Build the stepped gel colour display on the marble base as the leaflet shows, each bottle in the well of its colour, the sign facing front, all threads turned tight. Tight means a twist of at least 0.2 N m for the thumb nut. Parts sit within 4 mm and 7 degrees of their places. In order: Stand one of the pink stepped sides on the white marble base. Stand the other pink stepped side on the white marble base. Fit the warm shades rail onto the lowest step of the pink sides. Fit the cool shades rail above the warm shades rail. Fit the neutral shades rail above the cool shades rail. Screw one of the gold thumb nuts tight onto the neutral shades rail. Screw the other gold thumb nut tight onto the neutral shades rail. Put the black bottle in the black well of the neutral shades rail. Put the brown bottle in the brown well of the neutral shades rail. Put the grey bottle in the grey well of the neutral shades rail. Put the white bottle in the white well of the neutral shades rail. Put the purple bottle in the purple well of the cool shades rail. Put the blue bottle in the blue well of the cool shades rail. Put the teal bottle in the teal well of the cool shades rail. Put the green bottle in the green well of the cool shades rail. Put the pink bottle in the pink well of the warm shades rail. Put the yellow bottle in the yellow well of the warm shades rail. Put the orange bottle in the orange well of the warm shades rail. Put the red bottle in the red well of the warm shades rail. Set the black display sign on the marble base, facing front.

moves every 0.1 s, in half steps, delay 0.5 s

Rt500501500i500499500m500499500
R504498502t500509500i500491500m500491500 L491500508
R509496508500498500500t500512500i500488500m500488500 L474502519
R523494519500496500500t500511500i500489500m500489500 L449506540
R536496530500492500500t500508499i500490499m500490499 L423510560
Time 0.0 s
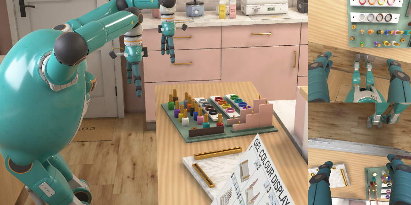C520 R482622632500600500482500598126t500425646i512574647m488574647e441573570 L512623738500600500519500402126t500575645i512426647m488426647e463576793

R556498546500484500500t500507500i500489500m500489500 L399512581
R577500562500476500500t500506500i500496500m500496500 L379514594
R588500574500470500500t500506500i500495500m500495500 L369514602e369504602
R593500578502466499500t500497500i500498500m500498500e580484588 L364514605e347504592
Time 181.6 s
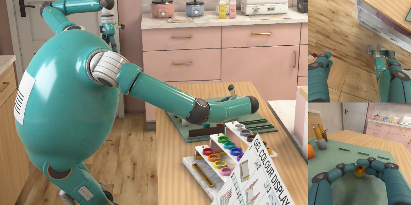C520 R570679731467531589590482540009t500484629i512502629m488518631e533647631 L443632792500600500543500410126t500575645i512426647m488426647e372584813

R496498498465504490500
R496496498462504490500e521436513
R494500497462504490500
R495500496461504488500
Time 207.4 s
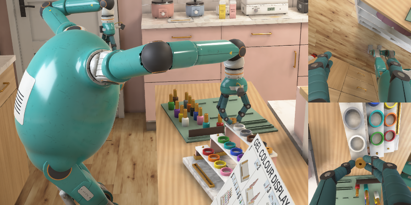C520 R563648614500600500400500492019t500481646i512515647m488518647e501582573 L443632792500600500543500410126t500575645i512426647m488426647e372584813

R499500498500616500500
R498500501500616500500
R498500501502618499500e498506497
R498500501502618499500
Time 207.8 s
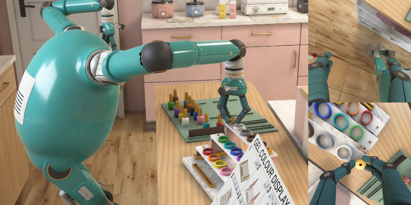C520 R563648614500600500428500570016t500482645i512514646m488518647e501582573 L443632792500600500543500410126t500575645i512426647m488426647e372584813

R500498500500616500500
R500500500501616502500
R498500501501616502500
R498500501500618500500i500496499m500493498
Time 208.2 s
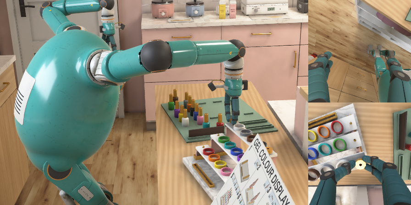C520 R562648614500600500507500600016t500483645i512514646m488517646e501582573 L443632792500600500543500410126t500575645i512426647m488426647e372584813

R498500501500618500500i500495498m500492497
R500500500500616500500
R500500500500616500500i500494498
R500500500500618500500
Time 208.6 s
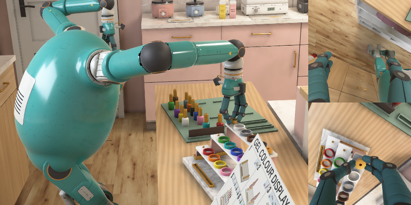C520 R562648614500600500581500559016t500483645i512514646m488518646e501582572 L443632792500600500543500410126t500575645i512426647m488426647e372584813

R500500500501618502500
R500500500503616501500
R498500501500616500500
R498500501500616500500
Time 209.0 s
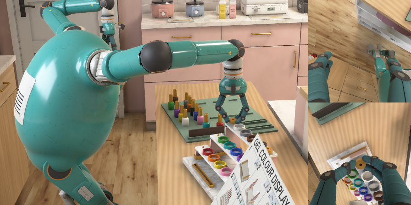C520 R562648614500600500597500477016t500483645i512514646m488518646e501582573 L443632792500600500543500410126t500575645i512426647m488426647e372584813

R498500501501618502500
R500500500501618502500
R500502500500610500500
R498502501500568500500
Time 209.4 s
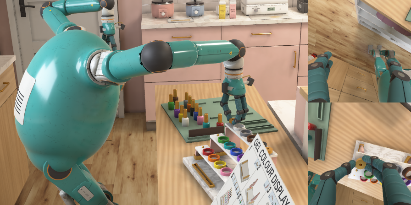C520 R563648614500600500546500411016t500483645i512514646m488518646e501582573 L444632792500600500543500410126t500575645i512426647m488426647e373584813

hold
R497500502500504500500
hold
hold
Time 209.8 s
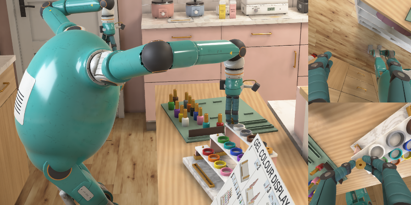C520 R563648614500600500462500408016t500483645i512514646m488517646e501582573 L443632792500600500543500410126t500575645i512426647m488426647e373584813

R498498501t500507498i500496499m500494499
R498496501501496502500t500502499i500499499m500498499
R498492501501480502500t500499500i500501500m500501500
R498490501500456500500t500498500i500502500m500502500
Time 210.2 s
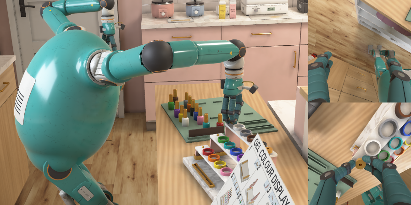C520 R563648614500600499443500418016t500482645i512514646m488517646e501582573 L443632792500600500543500410126t500575645i512426647m488426647e373584813

R498488501500426500500t500497500i500503500m500503500
R496492500500400500500t500497500i500503500m500503500
R497496499500388500500i500505500
R500500500500384500500
R500500500500384500500t500499500i500503500
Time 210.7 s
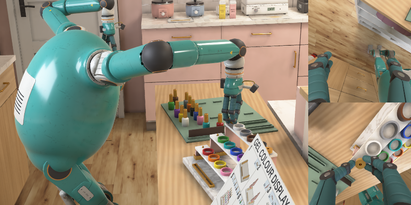C520 R563648615500600500452500412019t500481645i512515646m488518646e502582573 L443632792500600500543500410126t500575645i512426647m488426647e373584813

R497502499500384500500i500502500
R497500499500384500500
R499500498500386500500
R501500497500386500500
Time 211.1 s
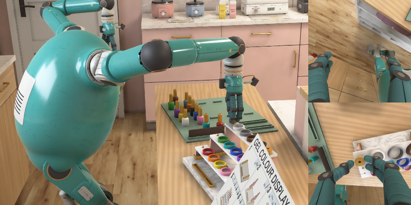C520 R562646615500600500524500403025t500478645i512519646m488521647e501581573 L443632792500600500543500410126t500575645i512426647m488426647e372584813

R501500497499384498500
R501500497499384498500
R499500498500384500500
R502500499500386500500
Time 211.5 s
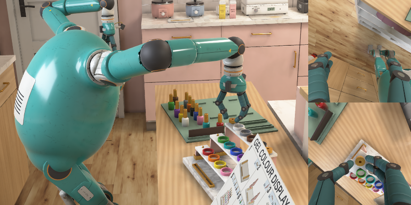C520 R562646615500600500589500455027t500477645i512522646m488521647e501581573 L443632792500600500543500410126t500575645i512426647m488426647e373584813

R502500499500386500500
R502500499498384501500
R502500499498384501500
R502500499500384500500
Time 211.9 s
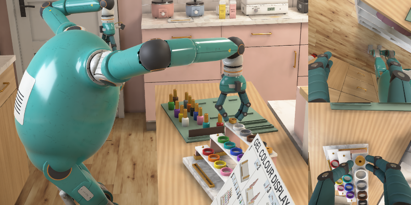C520 R562646614500600500593500537027t500477645i512522646m488521647e500581573 L443632792500600500543500410126t500575645i512426647m488426647e373584813

R503500501500384500500
R503500501499386498500
R501500502499386498500
R501500502500384500500
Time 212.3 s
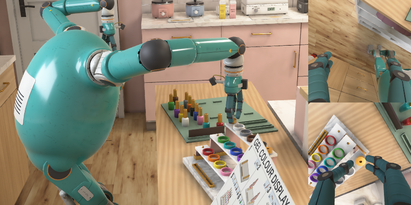C520 R563646614500600500532500595027t500477645i512522646m488521647e500581573 L443632792500600500543500410126t500575645i512426647m488426647e373584813

R501500502500384500500e503508498
R501500502500384500500
R501498502499384498500
R498502501497384499500
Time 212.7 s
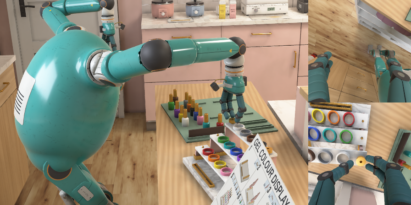C520 R563646614500600500450500587027t500477645i512522646m488521647e501581573 L443632792500600500543500410126t500575645i512426647m488426647e372584813

R498500501500392500500
R499500503500432500500
hold
R500500500500496500500
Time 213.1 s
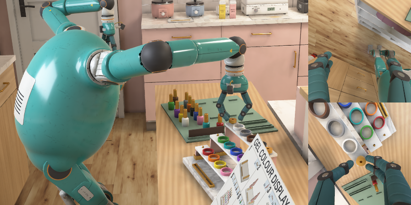C520 R563646614500600500402500519027t500477645i512522646m488521647e501582573 L443632792500600500543500410126t500575645i512426647m488426647e372584813

hold
hold
R500508500500502500500t500504500i500496500m500496500
R498514501500504500500t500505500m500495500
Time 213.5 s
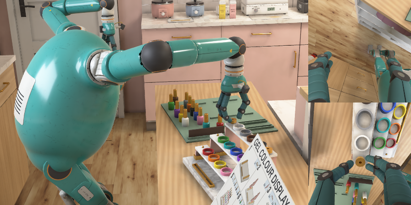C520 R563646614500600500409500458027t500477645i512522646m488521647e501582573 L443632792500600500543500410126t500575645i512426647m488426647e372584813

R498510501500512500500t500505500i500496500
R500504500500528500500t500505500i500496500m500495500
R502502499500562500500t500499500i500496500m500495500
R501502497500596500500t500501500i500501500m500499500
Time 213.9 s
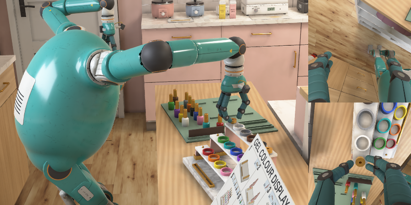C520 R563646614500600500409500457027t500477645i512522646m488521647e501582573 L443632792500600500543500410126t500575645i512426647m488426647e372584813

R499502498500614500500t500505498i500498499m500497499
R499502498500616500500t500509497i500496499m500495498
R499500498501618502500t500511496i500493498m500493497
R499500498503618501500
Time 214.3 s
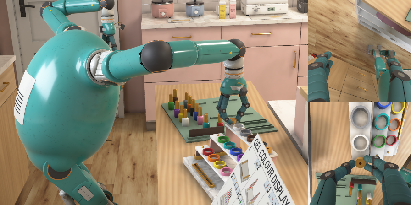C520 R563648615500600500404500473018t500482646i512517647m488517647e501582573 L443632792500600500543500410126t500575645i512426647m488426647e372584813

R497500499500616500500t500510496m500493497
R497500499500616500500i500493498
R498500501500616500500
R498500501500618500500
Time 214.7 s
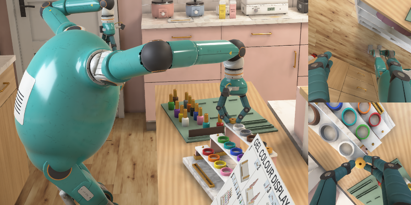C520 R563648614500600499415500552017t500482645i512517646m488516647e501582573 L443632792500600500543500410126t500575645i512426647m488426647e372584813

R498500501500618500500
R498500501502618499500
R498500501502616499500e498504497
R498500501501616502500
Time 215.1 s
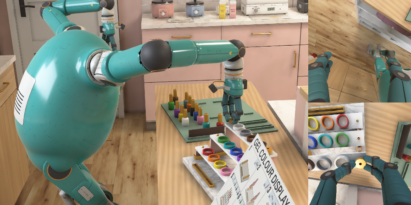C520 R563648614500600500485500599016t500483645i512517646m488516646e501581573 L443632792500600500543500410126t500575645i512426647m488426647e372584813

R499500503501616502500
R498500501500618500500
R499500503500618500500
R501500502500618500500
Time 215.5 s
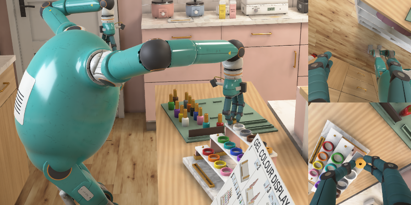C520 R562649614500600500566500575016t500483645i512517646m488516646e500581573 L443632792500600500543500410126t500575645i512426647m488426647e372584813

R501500502500616500500
R501500502502616499500
R501500502502616499500
R500500500501618502500
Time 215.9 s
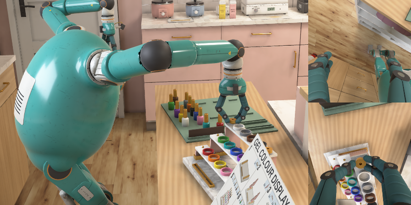C520 R562648614500600500600500499016t500483645i512517646m488516646e501582573 L443632792500600500543500410126t500575645i512426647m488426647e372584813

R500500500501618502500
R502500499500616500500
R502500499500618500500
R500500500500610500500
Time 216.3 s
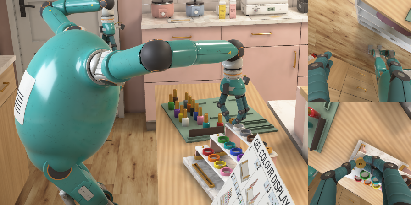C520 R562649615500600500564500423016t500483645i512517646m488516646e501581573 L443632792500600500543500410126t500575645i512426647m488426647e372584813

R500500500500568500500
R500500500500524500500
hold
hold
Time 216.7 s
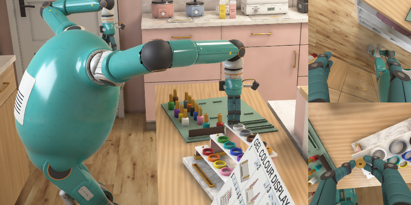C520 R563649615500600500483500402016t500483645i512517646m488516646e501581573 L443632792500600500543500410126t500575645i512426647m488426647e372584813

Rt500505499i500496499m500496499
R500496500502498499500t500501500i500499500m500499500
R498492501502482499500t500499500i500502500m500502500
R498488501500458500500t500498500i500503500m500503500
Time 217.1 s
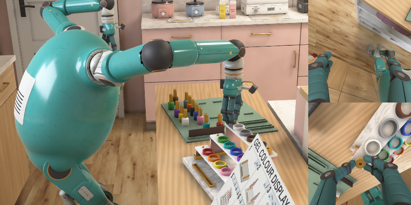C520 R563649615500600499444499417016t500483645i512516646m488516646e501581573 L443632792500600500543500410126t500575645i512426647m488426647e372584813

R498488501498426501500t500496499i500504499m500504499
R500492500500400500500i500503500m500503500
R500498500500388500500t500497500m500503500
R499500498500386500500
R497500499500386500500e498506497
R497500499499384498500
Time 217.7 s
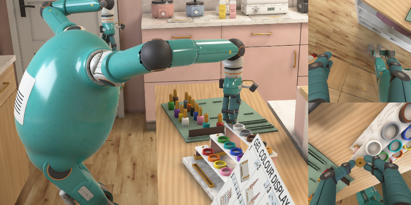C520 R563647615500600500457500410020t500481646i512519647m488517646e501581573 L443632792500600500543500410126t500575645i512426647m488426647e372584813

R500500500499384498500
R499500498498384501500
R499500498500386500500
R499500498500386500500
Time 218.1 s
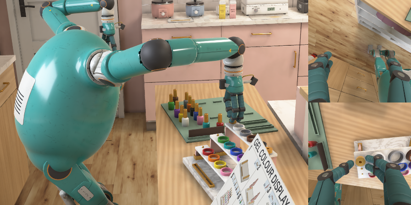C520 R562646615500600500534500406026t500478645i512521647m488521646e501581573 L443632792500600500543500410126t500575645i512426647m488426647e372584813

R501500497500384500500
R501500497500384500500
R502500499500386500500
R502500499499384498500
